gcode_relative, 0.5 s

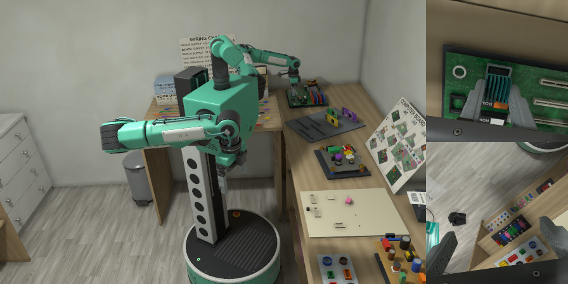R 382 -453 359, 0 0 -100, 0 100 0, 110. L 24 837 71, 0 -1 -100, -50 86 0, 31. Base. Camera 932 -1243 1085, -53 68 -51, 82 56 -11

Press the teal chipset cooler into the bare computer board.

T2 G91 G1 X-2.0 Y1.6 Z-11.5 A0.0 B0.0 C0.0 S21.0
